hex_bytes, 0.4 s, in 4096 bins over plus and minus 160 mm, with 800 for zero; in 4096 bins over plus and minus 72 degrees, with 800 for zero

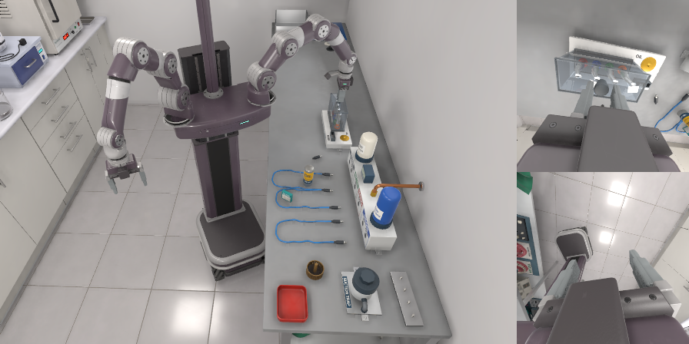R -476 916 848, 0 100 0, -93 0 -38, 94. L 419 1004 1546, 0 100 0, -4 0 -100, 34. Base. Camera 1197, -1 71 71, 100 1 0

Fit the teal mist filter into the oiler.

8018068038008008000006B7BE96277FD804864A45800800800
